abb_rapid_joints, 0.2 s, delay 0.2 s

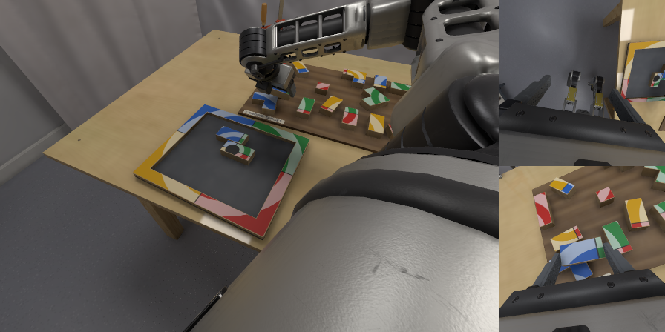R joints 99 74 -116 104 -131 88 116, 426 -518 841, 14 -65 -75, -98 -20 -1, 78. L joints 127 33 -99 100 -57 97 -113, 388 111 1068, 0 0 -100, 0 -100 0, 110. Torso joints 323. Base. Head -46 52. Camera 93 -54 1190, 43 -45 -78, -72 -70 0
T_ROB_R: MoveAbsJ [99.4,73.8,-116.5,104.2,-130.9,88.4,115.5], vmax, fine, tool0;
T_ROB_R: g_MoveTo 77.7;
T_ROB_L: MoveAbsJ [127.3,32.7,-98.5,99.7,-57.3,96.7,-113.3], vmax, fine, tool0;
T_ROB_L: g_MoveTo 110.0;
Set_torso [323.1];
Set_base [0.0,0.0,0.0];
Set_head [-45.7,51.6];

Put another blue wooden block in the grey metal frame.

T_ROB_R: MoveAbsJ [96.1,60.0,-116.5,112.2,-127.4,95.9,131.6], vmax, fine, tool0;
T_ROB_R: g_MoveTo 67.8;
T_ROB_L: MoveAbsJ [127.0,32.9,-98.7,100.3,-57.6,96.2,-113.1], vmax, fine, tool0;
Set_torso [327.0];
Set_head [-45.6,51.5];
